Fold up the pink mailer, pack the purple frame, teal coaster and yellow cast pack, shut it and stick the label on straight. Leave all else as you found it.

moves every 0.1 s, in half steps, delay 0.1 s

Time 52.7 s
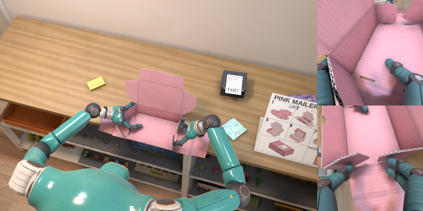C558 R510853429446582519536501593066t500458646i512542647m488541647e560813346 L464862455586549509500518402074t500540645i512447646m488450646e360835399

R446512515i500501500
R449512514
R469508509
Rt500499500
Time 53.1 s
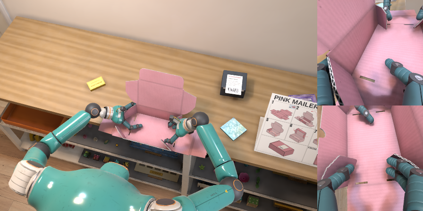C558 R498854432446582519534500594065t500458646i512542647m488541647e556816351 L464862455587549509500518402074t500540645i512447646m488450646e360835398

R502502499i500500501
Ri500499500
hold
hold
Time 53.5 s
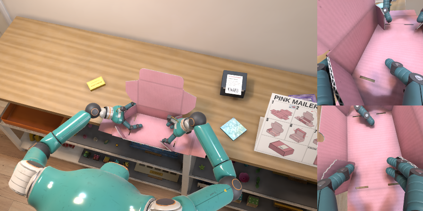C558 R498855432446582520535500594065t500458646i512541647m488541647e556816351 L464862455587549509500518402074t500540645i512447646m488450646e360835398

hold
R532494468505500502500t500495500i500505500m500504500
R565488434509500505500t500487499i500513499m500510500
R576486420508500508500t500486499
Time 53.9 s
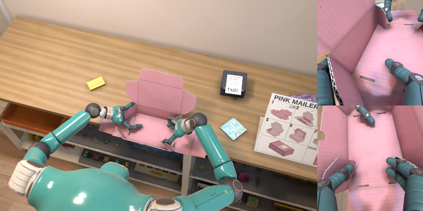C558 R503854427445581522535498594069t500456646i512543647m488542647e562815341 L464862455587549509500517402074t500540645i512447646m488450646e360835399

R575486421508500508500t500487499i500507500
R571486423508500508500t500493500i500501500
R574490424508500509500t500501500
R577508431512504512500t500505501
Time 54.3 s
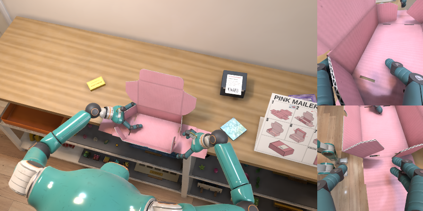C558 R519850409441576527535494593091t500442645i512552646m488550647e570810317 L464862455587549509500518402074t500540645i512448646m488450646e360835399

R579530437515506515500
R581548445517510519500
R576560454517512519500
R559570465514510518500
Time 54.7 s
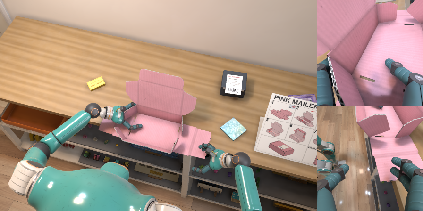C558 R537857396434564540542488590086t500448646i512551646m488550647e566814297 L464862455587549509500518402074t500540645i512448646m488450646e360835399

R537574475511508515500
R503566492
R475548507503502501500
R462516512
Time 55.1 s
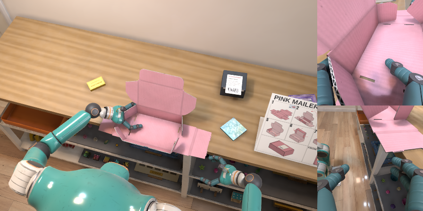C558 R542871393431555547548485587086t500448646i512551646m488550647e560823295 L464862455586549509500518402074t500540645i512448646m488450646e360835399

R464482512499502498500
R474454509501504497500e514476487
R479438507504506498500
R478434510504506500500
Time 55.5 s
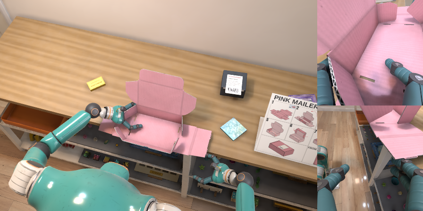C558 R535866395433555550550484585086t500448646i512551646m488550647e562820292 L464862455586549509500518402074t500540645i512448646m488450646e360835399

R473438514504506500500
R465442520504506500500
R458446525505506498500
R453452527505506498500
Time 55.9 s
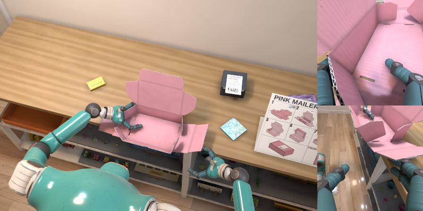C558 R528852398436554555554481582085t500448646i512551646m488550647e564815291 L464862455586549509500518402075t500540645i512447646m488450646e360835399

R447460528504506500500
R442466528504506500500i500500501
R443474525507508497500
R453490518516518493500
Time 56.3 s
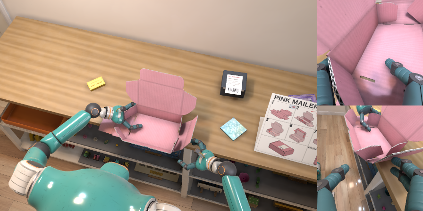C558 R516843404440553560558477578086t500448646i512551647m488550647e566814296 L464862455586550508500518402075t500540645i512447646m488450646e360835399

R464504512525528491500
R474510505533532490500e427586449
R480512504536534488500i500499500e386612441
R488510512533530485500e385598457
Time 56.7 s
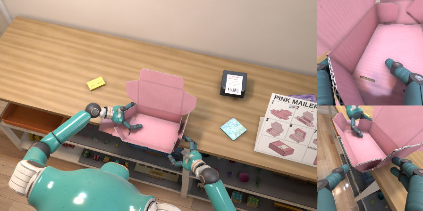C558 R509844407458542581570459558086t500448646i512552647m488550647e552830286 L464862455587549508500517402074t500540645i512447646m488450646e360835399

R491506524530522483500e402574482
R496506530521510482500i500499499
R498502531510498483500
R500498530501492482500
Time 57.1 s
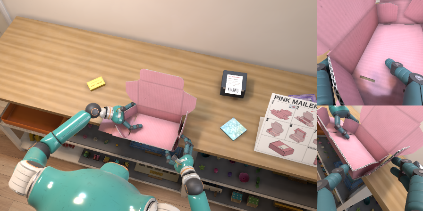C558 R508844412473529592570441539086t500447646i512551647m488550647e540840287 L464862455586549509500518402074t500540645i512448646m488450646e360835399

R502498530496490482500
R496496526495480478500t500501500
R490494522495466474500
R487496521492460471500
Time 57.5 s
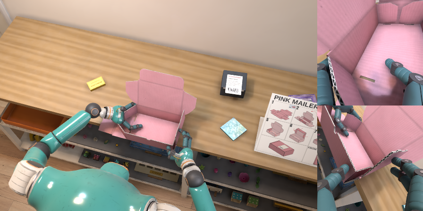C558 R507843417467536587555432549086t500447646i512551646m488550647e553833298 L464862455586549509500518402074t500540645i512448646m488450646e360835399

R487498519486460473500
R487500521476462476500t500502500i500500501
R488504523467466475500
R487508521459470477500i500499501
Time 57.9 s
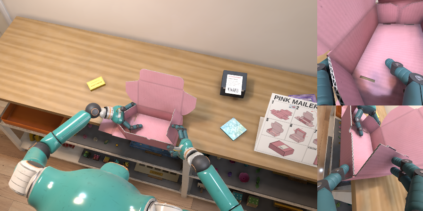C558 R503843421452558566520434572087t500447645i512552646m488550647e568814317 L464862455586550509500518402074t500540645i512448646m488450646e360835399

R487510521455476476500
R489512520454484474500
R488516518453490473500t500503500i500498500
R491518515452494471500i500499500
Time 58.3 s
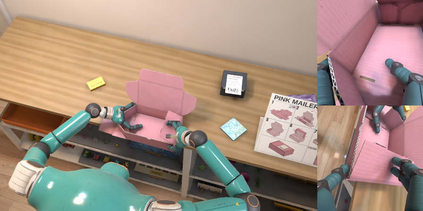C558 R500845424456581540501456590087t500447645i512551647m488551646e566806341 L464862455586550509500518402074t500540645i512448646m488450646e360835399

R492518512454498470500i500500499
R497518497469490474500t500504500i500501500
R505514481485472480500
R512508477485458485500m500497501
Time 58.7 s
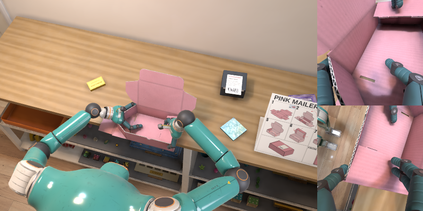C558 R500849424473595515488481597086t500449645i512551647m488555646e561802356 L464862455587549509500518402074t500540645i512448646m488450646e360835399

R517502484478448484500t500500501m500494501
R518502496486444484500t500498500m500493501
R520506506501442487500m500492501
R523508512510440489500m500493501
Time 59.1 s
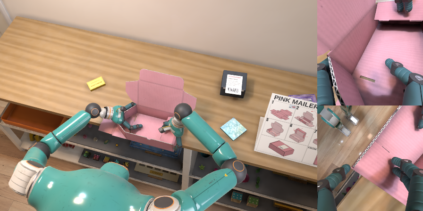C558 R503849421482598498449492586086t500449646i512551647m488554646e558798362 L464862455587549508500518402074t500540645i512448646m488450646e360835399

R522510514514440492500m500493501
R516508511510460493500
R507506506
R503504501500498500500m500495500
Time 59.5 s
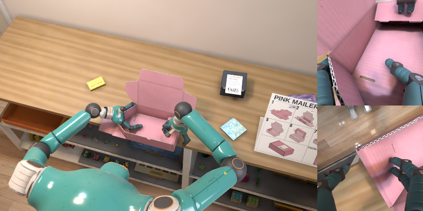C558 R507850424488599501423490562085t500448645i512551647m488551647e558797362 L464862455587549509500518402074t500540645i512448646m488450646e360835399

R503504501500500500500
hold
R500502500
R501502502500498500500t500505500i500496500m500498500
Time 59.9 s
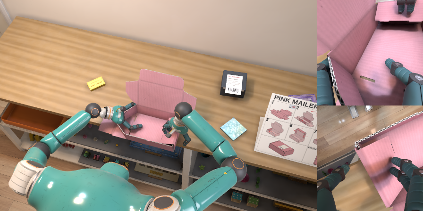C558 R507850424488599502422489562084t500448645i512551647m488549647e559797362 L464862455586549509500518402074t500540645i512448646m488450646e360835399

R504504505504486500500m500499500
R507508510510476502500i500496500m500501500
R507508516511470504500t500502500i500495500m500501500
R506508519509470505500t500502500
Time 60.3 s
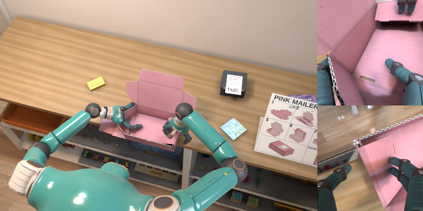C558 R508851425486599505415485551078t500453645i512547647m488549646e559797361 L464862455586549509500518402074t500540645i512448646m488450646e360835399

R503508523507470506500i500495500
R502506519505472507500t500502500i500497500m500496500
R499504513504482505500t500503500i500496500m500495500
R497504508502492504500t500504500i500496500m500494500
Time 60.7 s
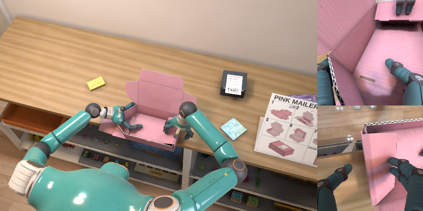C558 R508852430480598507407478530073t500455645i512545647m488547646e559798361 L464862455586549509500518402074t500540645i512448646m488450646e360835399

R496502506500498500500t500505500i500494500m500494500
R495500504498500496500t500505500i500494500m500494500
R495498502497502493500t500505500i500494500m500494500
R495500502496502486500t500505500i500493500m500494500
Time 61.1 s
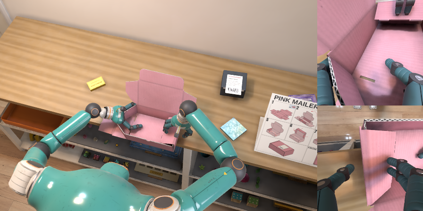C558 R507851430480598506406480529064t500460645i512541646m488542646e557797363 L464862455586549509500518402074t500540645i512448646m488450646e360835399

R492506506493500475500t500504500i500493500m500494500
R492512506489500465500t500504500i500493500m500494500
R493516505489500470500t500504500i500494500m500495500
R497516503492500477500
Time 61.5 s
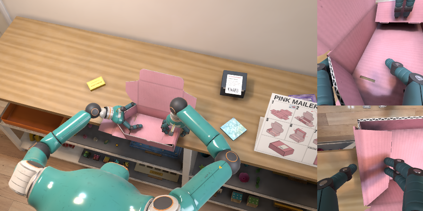C558 R506853431500600500404500530052t500465645i512534646m488535646e550795372 L464862455586549509500518402074t500540645i512448646m488450646e360835399

R501516502494500481500t500505499i500494499m500495499
R502516504494500481500t500505499m500495499
R503514503495500485500i500495500
R504512500497500488500t500504500i500496500m500496500
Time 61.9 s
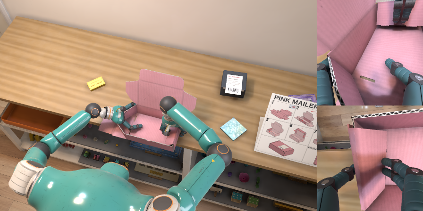C558 R506856432514599495406515529042t500470645i512529645m488530646e545795377 L464862455586549509500518402074t500540645i512448646m488450646e360835399

R506510499499500492500i500496500
R508508499499500492500t500503500i500496500m500497500
R508508499498500495500t500503500i500496500m500497500
R508508499498500495500i500496500m500497500
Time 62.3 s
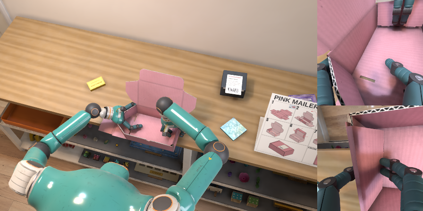C558 R507857431521598494407521529036t500474645i512526646m488528646e544795377 L464862455586549509500518402074t500540645i512448646m488450646e360835399

R508508499498500495500t500503500i500496500m500497500
R508508499498500495500i500496500m500497500
R508510499498500495500t500502500i500496500m500497500
R508510499499500494500i500496500
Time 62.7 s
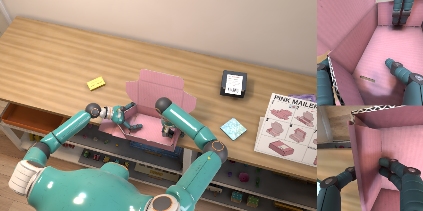C558 R509858431524597492408525529030t500477644i512524646m488525646e543796378 L464862455587549509500518402074t500540645i512448646m488450646e360835399

Rm500498500
R506504499501500502500
R508502499504500518500
R512502497508500529500
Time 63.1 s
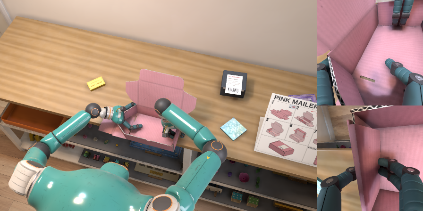C558 R509859431520598494407521529029t500478644i512523646m488524646e545796376 L464862455587549509500518402074t500540645i512448646m488450646e360835399

R514502496511500535500e550502454
R512500497511500535500t500501499i500496499
R510500498511500535500t500504499i500493499m500495499
R508500499509500531500t500504499i500492498m500494499
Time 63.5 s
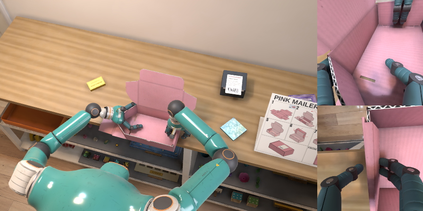C558 R511859430498600500404498529029t500478644i512525647m488525646e555798366 L464862454587549509500518402074t500540645i512448646m488450646e360835399

R506500499506500519500t500504499i500491498m500493499
Rt500505499i500491498m500492499
Rt500505499i500490498m500492498
Rt500505499i500489498m500491498
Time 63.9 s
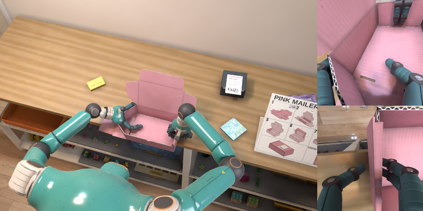C558 R510859430487599504405486529021t500484643i512522646m488522646e557799363 L464862454587549509500518402074t500541645i512448646m488450646e360835398

Rt500505499i500488497m500490498
Rt500505498i500488496m500490497
Rt500506498i500487496m500489497
Rt500506498i500486496m500488497
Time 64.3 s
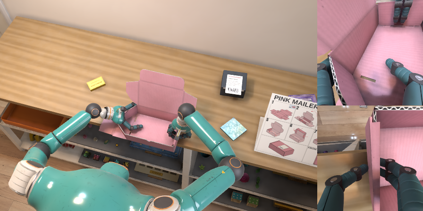C558 R510859430486599504405486529013t500489642i512519646m488519646e557799363 L465862454587549509500518402075t500541645i512449646m488450646e360835398

R505500502496500486500m500488496
R505500502489500465500t500506498i500486495m500488496
R503502503485500452500t500507497i500485495m500487496
R503504503483500446500t500509496
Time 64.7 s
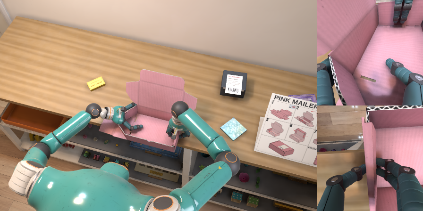C558 R510859430507600498405507529012t500488643i512518646m488518646e550796371 L465862454587549509500518402075t500541645i512449646m488450646e360835398

R507504501486502458500t500511495
R511504500492502477500t500512494
R506500499500500500500t500512494i500487496m500489497
R508500499506500519500t500513493m500488496
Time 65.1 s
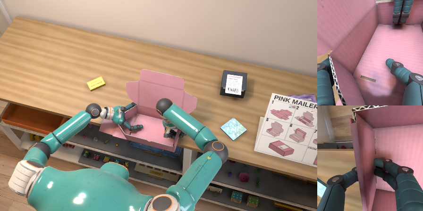C558 R510859430523597492407525528006t500491642i512514645m488514645e544795377 L465862454587549509500517402075t500541645i512449646m488450646e360835398

R509500500511500530500t500514493i500486495
R509500500511500535500i500485494m500487495
R506500499511500535500t500514493i500484494m500486495
R506500499511500535500t500515492i500483493m500484494
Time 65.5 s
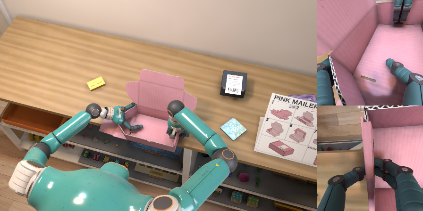C558 R511859430499600500404499529004t500492641i512513646m488514645e553798368 L465862454587549509500518402075t500541645i512449646m488450646e360835398

R505498502508500527500t500516492i500482493
R503498503504500514500i500480492m500482493
Rt500516491i500479491m500481492
R501498502
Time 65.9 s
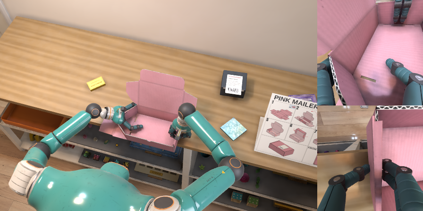C558 R511859430487599503405486529003t500493641i512513647m488513646e557799363 L465862454587549509500518402075t500541645i512449646m488450646e360835398

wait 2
Rt500509496i500489496m500490496
Rt500501500i500499500m500499500
Rt500498500i500501500m500501500
Rt500497500i500502500m500502500
Rt500496500i500503499m500503499
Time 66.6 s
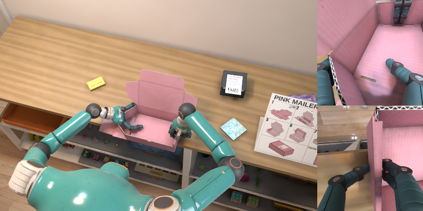C558 R511859430487599504405486529008t500491642i512516648m488516647e557799363 L465862454587549509500518402075t500541645i512449646m488450646e360835398

Rt500492501i500506499m500505499
Rt500491502i500506499m500506499
Rt500492503i500504500m500504500
Rt500494502i500501500
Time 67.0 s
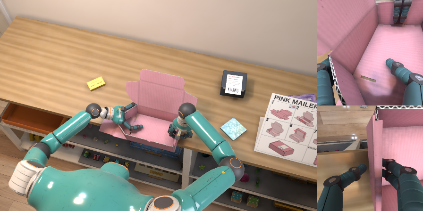C558 R511859430487599504405486529023t500481644i512522647m488521646e557799363 L465862454587549509500517402075t500541645i512449646m488450646e360835398

hold
R498498501499500498500t500497501
R496492502499500492500
R495486504497500488500
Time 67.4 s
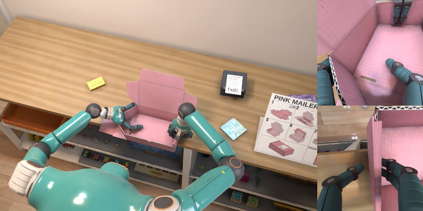C558 R511857430491600503405490529026t500478645i512521647m488522646e556798364 L465862454587549509500517402075t500541645i512449646m488450646e360835398

R495484504496502486500
R495476502495502485500
R495462502494502485500
R496450502494504485500
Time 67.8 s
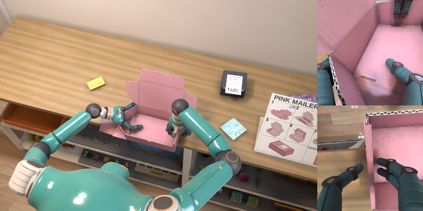C558 R510852430500600500405500530026t500478646i512521647m488522646e553794369 L465862454587549509500517402075t500541645i512449646m488450646e360835398

R498442501494506485500m500499500
R504446498494510485500e490462522
R518464492492518482500e495462518
R522480490493518484500e498470510
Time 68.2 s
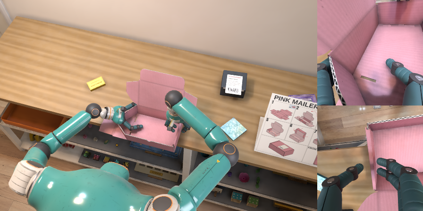C558 R512841429513599495409514538026t500478646i512521647m488521646e551786374 L465862454587549509500517402075t500541645i512449646m488450646e360835398

R512492497497510493500
hold
hold
hold
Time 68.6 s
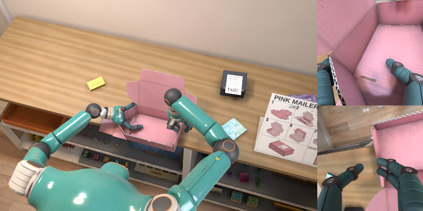C558 R514840429515599493411517542026t500478646i512521647m488521646e551785374 L465862454587549509500517402075t500542645i512449646m488450646e360835398

R501512502
R503524503500498500500
R503528501
R500524500
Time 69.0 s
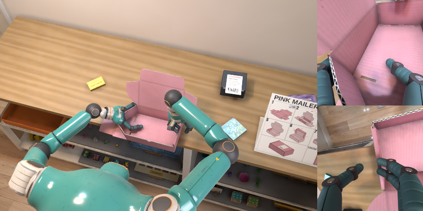C558 R514843429515599493411517541024t500478646i512519645m488520646e551786374 L465862454587549509500518402075t500542645i512449646m488450646e360835398

R500522500i500503501
Ri500505502m500503502
Ri500507503m500505503
Ri500508504m500506503
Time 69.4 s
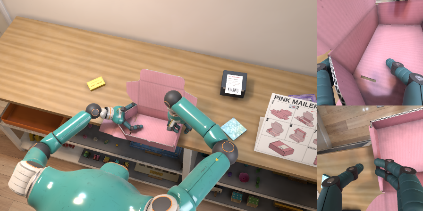C558 R513844429515599494410516541021t500478646i512516644m488517644e551787374 L465862454587549509500517402075t500541645i512449646m488450646e360835398

R505514498t500496500i500514504m500512504
R505496498t500487500i500525504m500523503
R502480499497498499500t500480500i500535502m500534502
R484488509502486504500t500481500i500540499m500537499
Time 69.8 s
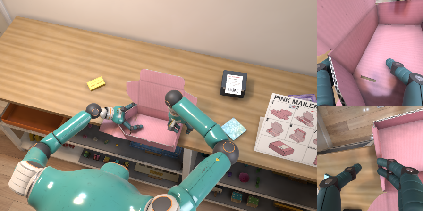C558 R514842429515599493410516541050t500467646i512534648m488534648e551786374 L465862454587549508500517401075t500541645i512449646m488450646e360835399

R472506517503474507500i500519498m500520498
R479526512502480505500i500500499m500501499
R491538508501492502500i500491500m500492500
R497544508i500491501m500492501
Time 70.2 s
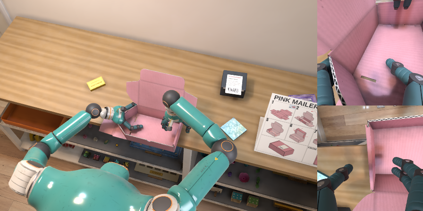C558 R510846431512599496405513529077t500455646i512549646m488549646e549788375 L465862454587549509500517402075t500541645i512449646m488450646e360835399

R497544508
R496546506
R499544507i500499500
R498540505m500499500
